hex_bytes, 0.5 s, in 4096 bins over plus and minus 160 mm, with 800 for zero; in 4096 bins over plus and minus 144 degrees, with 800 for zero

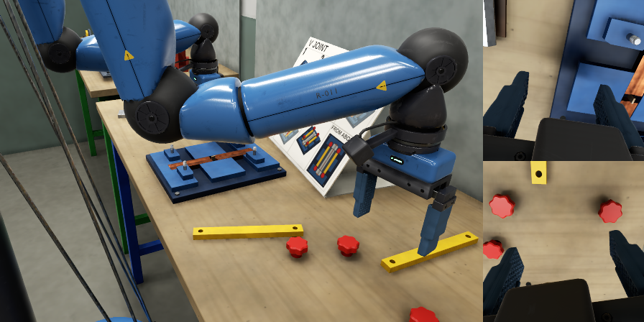R 213 322 441, 0 100 0, 59 0 -81, 94. L -90 366 963, 0 100 -1, 46 -1 -89, 72. Base. Camera 1303, 0 45 89, 100 -1 0

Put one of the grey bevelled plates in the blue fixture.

800800800800800800000BF33099178048007F03C2800800800
